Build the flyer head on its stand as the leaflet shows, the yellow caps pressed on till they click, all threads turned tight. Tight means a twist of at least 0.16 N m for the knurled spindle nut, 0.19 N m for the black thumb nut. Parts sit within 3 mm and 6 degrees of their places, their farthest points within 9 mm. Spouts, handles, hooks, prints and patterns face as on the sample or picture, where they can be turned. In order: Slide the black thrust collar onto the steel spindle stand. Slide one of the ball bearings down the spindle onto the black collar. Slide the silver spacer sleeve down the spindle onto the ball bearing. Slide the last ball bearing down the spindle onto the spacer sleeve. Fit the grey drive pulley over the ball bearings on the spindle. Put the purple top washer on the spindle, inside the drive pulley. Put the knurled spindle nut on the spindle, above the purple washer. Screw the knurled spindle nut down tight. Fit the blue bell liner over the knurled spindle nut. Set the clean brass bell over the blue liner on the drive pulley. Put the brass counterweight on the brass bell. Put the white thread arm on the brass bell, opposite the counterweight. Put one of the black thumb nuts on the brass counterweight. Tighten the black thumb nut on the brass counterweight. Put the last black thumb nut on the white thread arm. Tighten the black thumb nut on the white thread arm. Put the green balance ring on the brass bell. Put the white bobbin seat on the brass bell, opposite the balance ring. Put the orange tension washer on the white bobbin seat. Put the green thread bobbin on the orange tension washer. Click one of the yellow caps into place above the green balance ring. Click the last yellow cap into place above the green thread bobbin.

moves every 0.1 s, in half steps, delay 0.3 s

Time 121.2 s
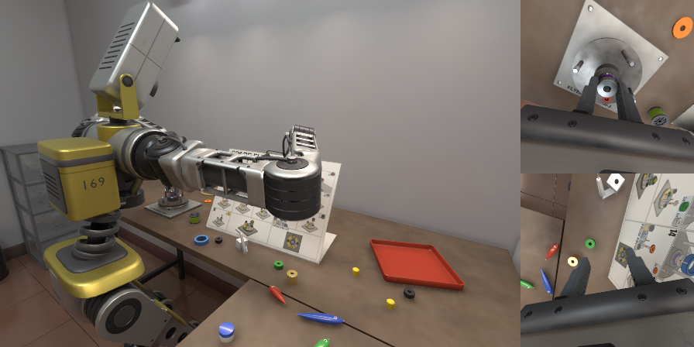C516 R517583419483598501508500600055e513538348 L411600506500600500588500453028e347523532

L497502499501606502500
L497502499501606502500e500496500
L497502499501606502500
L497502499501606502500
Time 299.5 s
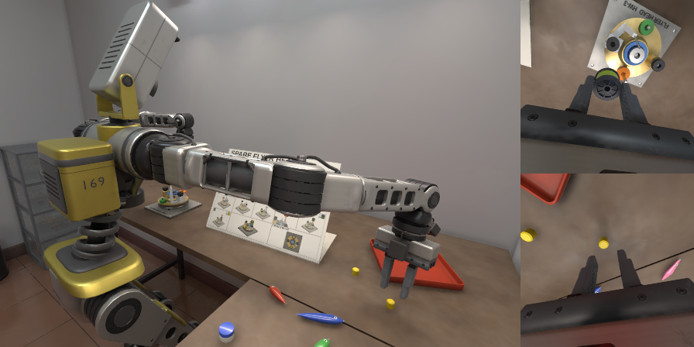C516 R574605370486598488564500423032e515539351 L425581512500600500410500543039e356528535

hold
L497500499
L492502503
L485506507
L474510511
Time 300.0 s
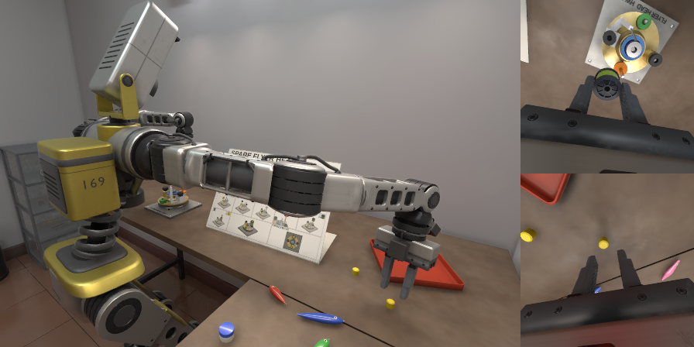C516 R574605370486598488564500423032e515539351 L425581513500600500409500542039e356528535

L467516515
L475522513
L489526506
L496522501
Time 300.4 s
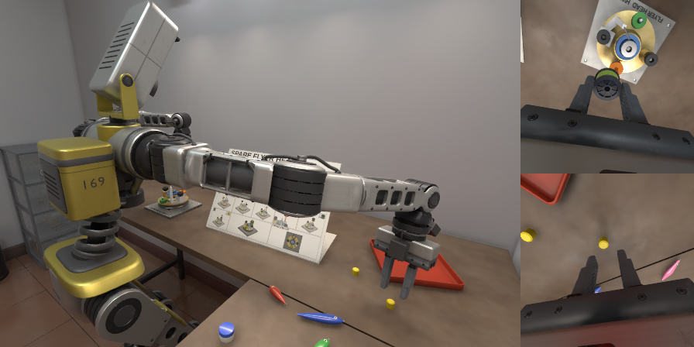C516 R574605370486598488564500423032e515539351 L420583515500600500409500542039e350530534

L498518501
L500520500
L500526500
L500532500
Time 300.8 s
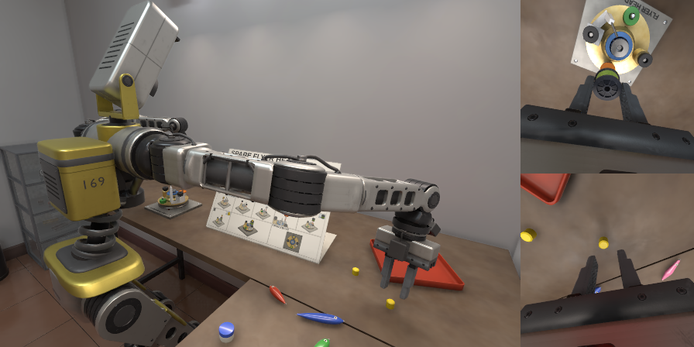C516 R574605370486598488564500423032e515539351 L418588516500600500409500542039e348532534

L500534500
L502528499
L500520500
L500512500
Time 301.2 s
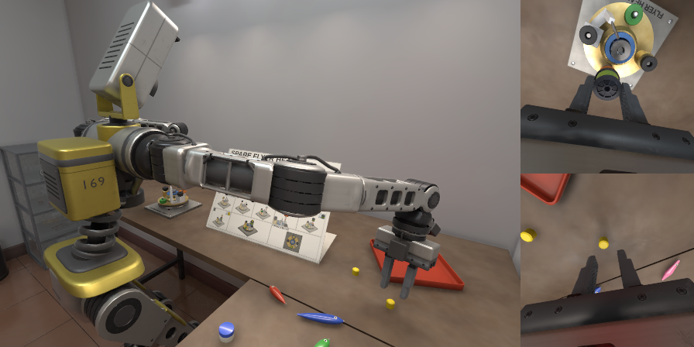C516 R574605370486598488564500423032e515539351 L418594516500600500409500542039e348535534

hold
hold
L500500500
hold
